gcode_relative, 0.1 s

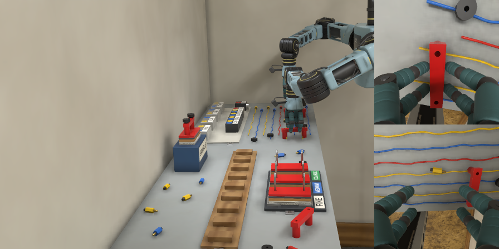R 384 -227 132, 0 0 -100, -4 -100 0, 61, tips 19 -38 131, 19 39 131, -19 38 131, -19 -39 131. L 369 45 40, 0 0 -100, 23 -97 0, 20, tips 19 19 130, 19 -17 129, -19 -17 130, -19 18 129. Base. Camera 381 2170 596, 19 -95 -24, -98 -18 -6

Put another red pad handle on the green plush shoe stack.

T2 G91 G1 X0.0 Y0.0 Z0.0 A0.0 B0.0 C0.0 S27.5
T2 M100 (ring) 0.0 0.9 0.3
